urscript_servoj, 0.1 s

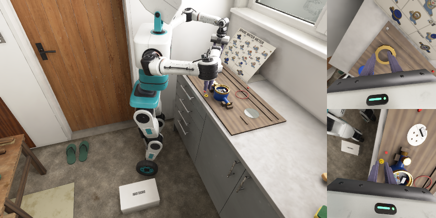R joints 104 28 -103 109 -80 81 -39, 401 -85 985, 0 0 -100, 89 46 0, 20. L joints 106 51 -103 90 -80 90 -71, 500 304 1024, 0 0 -100, 95 -33 0, 44. Torso joints 399. Base. Camera 179 -1122 1719, -5 74 -67, 100 8 2
servoj([1.8219, 0.4947, -1.7915, 1.9058, -1.3901, 1.4082, -0.6799]) # right
rq_move(214) # right
servoj([1.8552, 0.8961, -1.7915, 1.5711, -1.3937, 1.5789, -1.2476]) # left
rq_move(167) # left
set_torso([0.399])
set_base([0.000, 0.000, 0.0000])

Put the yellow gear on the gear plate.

servoj([1.7968, 0.4957, -1.8083, 1.9075, -1.4201, 1.3879, -0.6766]) # right
set_base([0.000, 0.000, -0.0006])
